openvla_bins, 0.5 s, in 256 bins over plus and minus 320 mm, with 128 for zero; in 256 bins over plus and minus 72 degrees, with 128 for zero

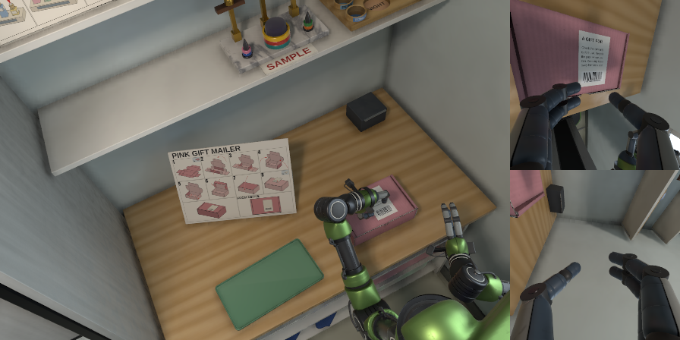R 581 124 1279, -4 -92 40, -36 -36 -86, 40, tips 0 -30 145, 12 28 147, -12 28 147. L 391 116 1370, 56 21 81, 72 -60 -34, 40, tips 0 29 146, 12 -28 146, -12 -28 147. Base. Camera 1411, -14 -54 -83

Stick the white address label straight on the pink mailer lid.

128 128 128 128 128 128 82 128 128 128 128 128 128 128 128 128 104 132 111 133 119 129 82 128 128 128 128 128 128 128 128 128 128 128 128
